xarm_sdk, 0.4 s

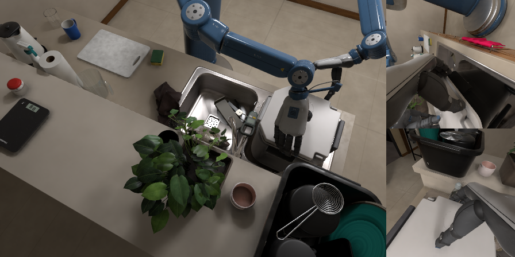R 1040 11 365, 18 39 -90, 69 -71 -17, 136, tips 21 -16 175, 29 144 178, 6 149 178, -18 150 173, -38 142 147. L 857 195 334, 48 -47 -74, 83 52 20, 106, tips 29 -4 177, 30 -132 178, 6 -131 177, -15 -136 172, -39 -135 152. Camera 1258 -505 1242, -41 12 -91, 32 95 -2
right.set_servo_cartesian([1040.4, 11.0, 365.0, -169.6, -23.3, 39.9])
right.set_gripper_position(850)
right.move_thumb(21.4, -15.7, 175.1)
right.move_index(29.2, 144.3, 178.3)
right.move_middle(5.5, 149.4, 178.3)
right.move_ring(-18.1, 150.0, 172.8)
right.move_little(-38.3, 142.0, 147.5)
left.set_servo_cartesian([856.9, 195.0, 334.4, 164.6, 39.4, 112.3])
left.set_gripper_position(662)
left.move_thumb(29.5, -4.1, 177.0)
left.move_index(30.0, -131.8, 178.4)
left.move_middle(5.6, -131.3, 177.4)
left.move_ring(-14.7, -136.5, 172.2)
left.move_little(-39.3, -134.6, 152.1)

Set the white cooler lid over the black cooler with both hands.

right.set_servo_cartesian([1036.7, 18.7, 362.9, -169.1, -23.1, 39.3])
right.set_gripper_position(789)
right.move_thumb(21.6, -16.0, 175.5)
right.move_index(28.5, 132.2, 181.1)
right.move_middle(5.5, 149.3, 178.4)
right.move_ring(-18.2, 149.5, 172.9)
right.move_little(-37.7, 134.6, 150.9)
left.set_servo_cartesian([860.5, 189.9, 335.0, 164.3, 39.8, 112.5])
left.set_gripper_position(674)
left.move_thumb(21.1, -2.6, 176.8)
left.move_index(29.9, -131.2, 178.3)
left.move_middle(5.4, -131.3, 177.4)
left.move_ring(-18.0, -132.4, 173.0)
left.move_little(-39.0, -134.8, 151.8)
